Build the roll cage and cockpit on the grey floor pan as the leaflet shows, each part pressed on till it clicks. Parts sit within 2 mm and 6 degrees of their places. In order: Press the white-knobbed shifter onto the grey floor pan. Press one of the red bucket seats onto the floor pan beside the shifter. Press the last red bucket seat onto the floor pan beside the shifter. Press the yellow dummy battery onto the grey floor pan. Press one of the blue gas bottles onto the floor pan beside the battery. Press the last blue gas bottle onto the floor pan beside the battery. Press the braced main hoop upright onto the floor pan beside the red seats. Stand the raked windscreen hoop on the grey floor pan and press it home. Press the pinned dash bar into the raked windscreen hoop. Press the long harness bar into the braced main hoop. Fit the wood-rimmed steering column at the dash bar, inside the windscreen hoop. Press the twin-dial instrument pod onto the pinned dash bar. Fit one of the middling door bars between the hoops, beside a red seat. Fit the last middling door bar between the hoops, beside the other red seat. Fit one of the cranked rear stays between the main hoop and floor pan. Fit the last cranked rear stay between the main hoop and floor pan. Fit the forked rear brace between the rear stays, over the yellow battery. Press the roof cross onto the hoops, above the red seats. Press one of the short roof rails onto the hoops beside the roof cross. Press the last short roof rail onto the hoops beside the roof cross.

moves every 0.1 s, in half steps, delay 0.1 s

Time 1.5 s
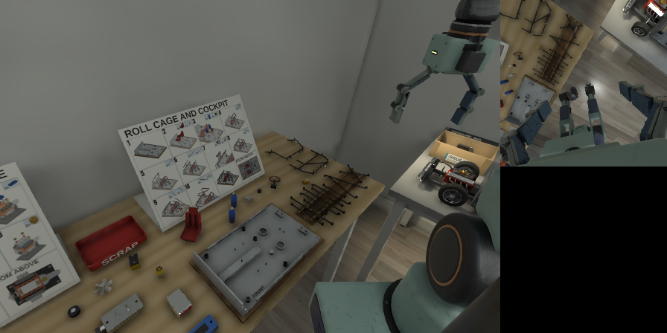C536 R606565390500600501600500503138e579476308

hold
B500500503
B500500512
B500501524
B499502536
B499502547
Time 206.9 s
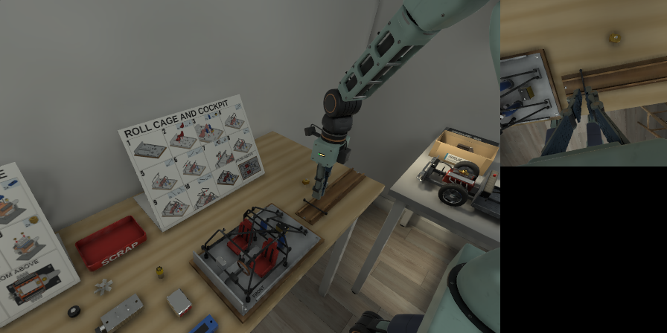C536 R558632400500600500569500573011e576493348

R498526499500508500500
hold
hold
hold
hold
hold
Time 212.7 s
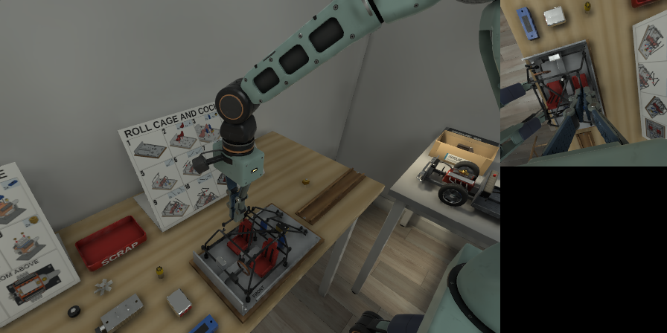C536 R497615361499600500430499571003e562492334

hold
R501504498
R501510498
R500510500
R500508500
R500508500500498500500
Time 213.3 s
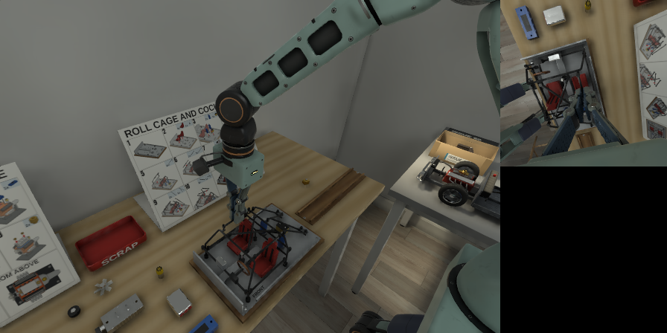C536 R497616361499600500430499571003e562492334

R500510500
hold
R500502500
hold
hold
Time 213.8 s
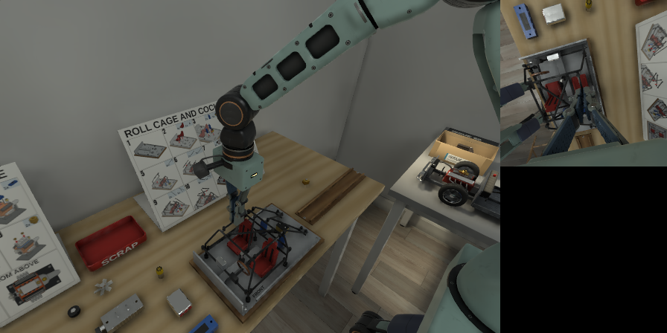C536 R497618361499600500429499571003e561493334

R500506500
R500512500
R500514500
R500518500
hold
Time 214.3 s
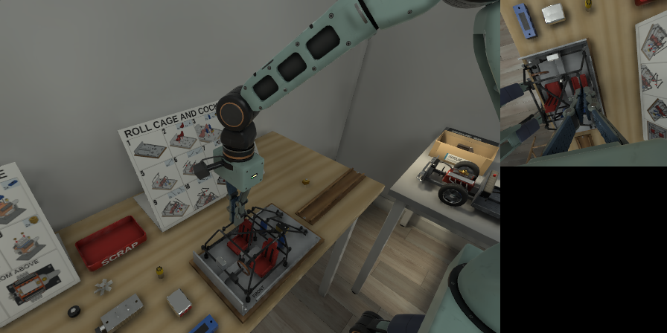C536 R497618361499600501429499571003e561493335

hold
R500508500
R500498500
R500496500
hold
R500496500
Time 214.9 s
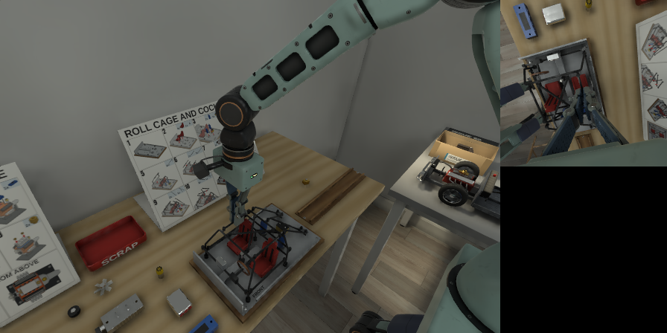C536 R497618361499600500429499571003e561493334

hold
R500496500500500500510
R500498500500500500505
R500500500
R500504500
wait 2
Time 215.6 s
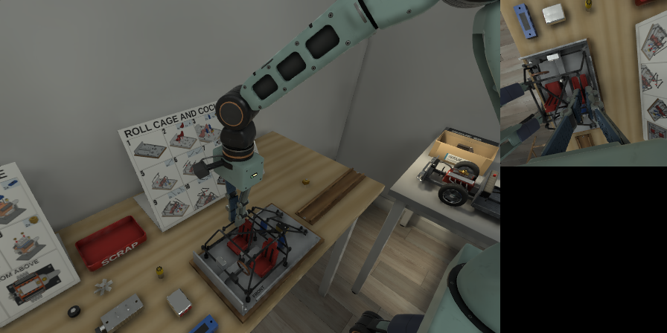C536 R497618361499600500429499571011e561493335

hold
R500484500
R500466500
R501444498
R501428498
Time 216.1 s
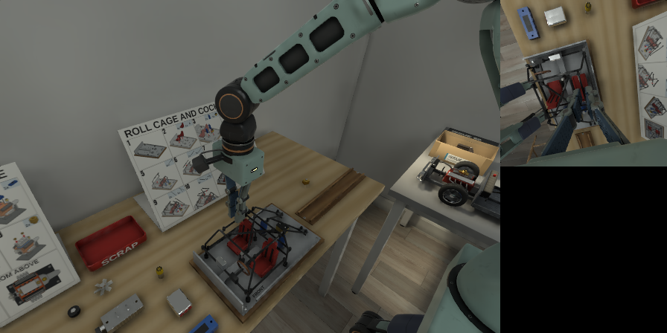C536 R497611361499600500429499571011e564491333

R500416500
R500416500
R500430500
R500450500
R500474500
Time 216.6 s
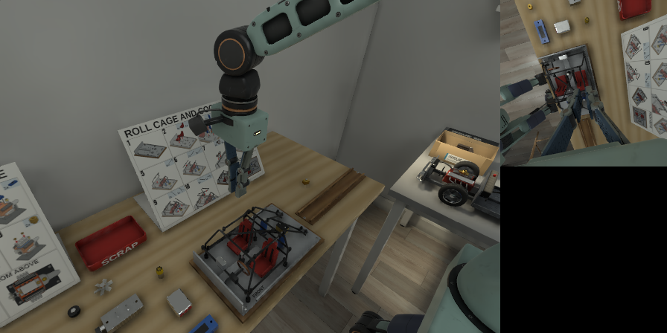C536 R497592361499600501429499571011e571485328

hold
hold
hold
hold
hold
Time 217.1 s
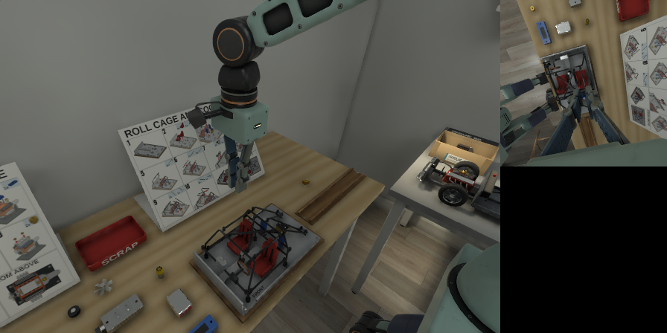C536 R497590361499600500429499571011e571485328

hold
hold
hold
hold
hold
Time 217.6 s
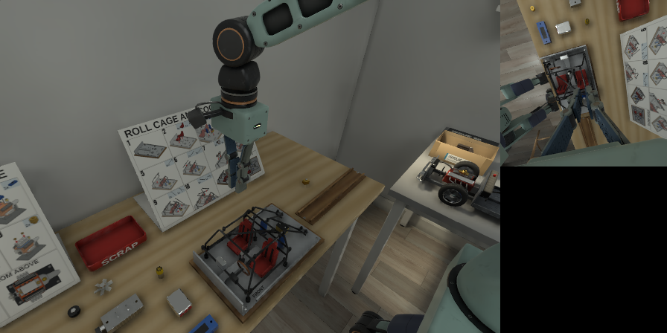C536 R497591361499600500429499571011e571485328

done
